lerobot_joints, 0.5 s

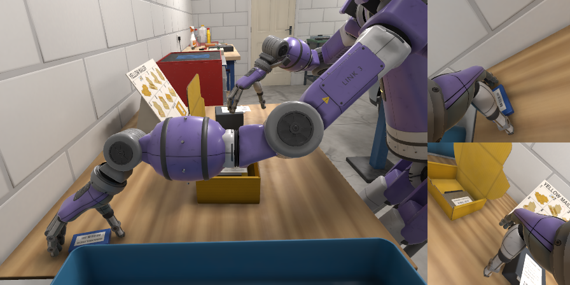R joints 52 50 -41 131 45 -74 25, 419 -121 926, 0 0 -100, 82 57 0, 96, tips 15 -12 123, 21 106 124, 4 106 125, -12 107 122. L joints 62 31 -7 50 16 -54 20, 624 477 813, 2 1 -100, -86 -51 -2, 96, tips 15 13 123, 21 -106 124, 4 -106 125, -13 -107 122. Torso joints 456. Base. Camera 224 823 1210, 30 -87 -39, -95 -31 -4
{"right_j1.pos": 52.4, "right_j2.pos": 50.3, "right_j3.pos": -41.2, "right_j4.pos": 131.0, "right_j5.pos": 45.1, "right_j6.pos": -74.4, "right_j7.pos": 24.5, "right_grip.pos": 100, "right_thumb_x.pos": 14.8, "right_thumb_y.pos": -12.3, "right_thumb_z.pos": 122.9, "right_index_x.pos": 21.0, "right_index_y.pos": 105.7, "right_index_z.pos": 123.9, "right_middle_x.pos": 3.9, "right_middle_y.pos": 106.1, "right_middle_z.pos": 125.3, "right_ring_x.pos": -12.4, "right_ring_y.pos": 106.8, "right_ring_z.pos": 121.8, "left_j1.pos": 61.7, "left_j2.pos": 30.8, "left_j3.pos": -6.7, "left_j4.pos": 50.2, "left_j5.pos": 16.0, "left_j6.pos": -54.2, "left_j7.pos": 20.0, "left_grip.pos": 100, "left_thumb_x.pos": 14.9, "left_thumb_y.pos": 12.5, "left_thumb_z.pos": 122.8, "left_index_x.pos": 21.3, "left_index_y.pos": -105.6, "left_index_z.pos": 124.0, "left_middle_x.pos": 4.1, "left_middle_y.pos": -106.1, "left_middle_z.pos": 125.3, "left_ring_x.pos": -12.8, "left_ring_y.pos": -106.6, "left_ring_z.pos": 121.6, "t1.pos": 455.5, "forward.pos": 0.0, "left.pos": 0.0, "turn_left.pos": 0.0}

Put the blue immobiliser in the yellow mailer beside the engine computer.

{"right_j1.pos": 52.5, "right_j2.pos": 50.2, "right_j3.pos": -41.2, "right_j4.pos": 131.0, "right_j5.pos": 45.1, "right_j6.pos": -74.4, "right_j7.pos": 24.5, "right_grip.pos": 100, "right_thumb_x.pos": 14.8, "right_thumb_y.pos": -11.9, "right_thumb_z.pos": 123.0, "right_index_x.pos": 21.0, "right_index_y.pos": 105.7, "right_index_z.pos": 123.8, "right_middle_x.pos": 4.0, "right_middle_y.pos": 106.8, "right_middle_z.pos": 125.7, "right_ring_x.pos": -12.3, "right_ring_y.pos": 106.8, "right_ring_z.pos": 121.8, "left_j1.pos": 61.7, "left_j2.pos": 30.7, "left_j3.pos": -6.7, "left_j4.pos": 50.1, "left_j5.pos": 16.0, "left_j6.pos": -54.2, "left_j7.pos": 20.0, "left_grip.pos": 78, "left_thumb_x.pos": 14.9, "left_thumb_y.pos": -4.6, "left_thumb_z.pos": 124.1, "left_index_x.pos": 21.3, "left_index_y.pos": -88.9, "left_index_z.pos": 125.2, "left_middle_x.pos": 4.0, "left_middle_y.pos": -94.4, "left_middle_z.pos": 125.2, "left_ring_x.pos": -12.8, "left_ring_y.pos": -94.3, "left_ring_z.pos": 121.6, "t1.pos": 455.4, "forward.pos": -0.1, "left.pos": -0.3, "turn_left.pos": 0.0}
